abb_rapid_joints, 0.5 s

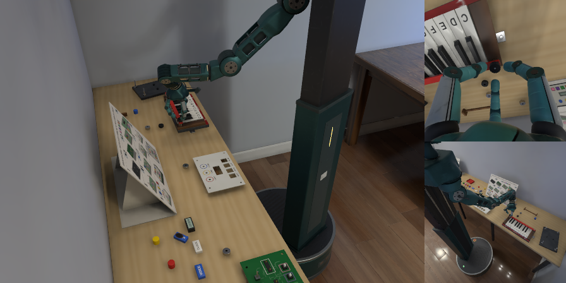R joints -54 39 53 -35 -113 -64, 399 342 88, 0 0 -100, -35 94 0, 36, tips 0 -26 152, 23 13 153, -23 13 152. Torso joints 756. Base. Camera -797 1177 954, 62 -53 -58, -67 -74 -3
MoveAbsJ [-54.3,38.8,52.9,-35.2,-112.5,-63.8], vmax, fine, tool0;
g_MoveTo 36.2;
Set_thumb [0.0,-26.5,152.4];
Set_index [23.0,13.3,152.7];
Set_middle [-22.6,13.0,152.3];
Set_torso [756.0];
Set_base [0.0,0.0,0.0];

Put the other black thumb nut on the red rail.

MoveAbsJ [-63.0,32.0,68.3,-40.5,-108.3,-84.5], vmax, fine, tool0;
Set_thumb [0.0,-27.2,151.6];
Set_index [23.7,13.7,152.5];
Set_middle [-21.8,12.5,152.3];
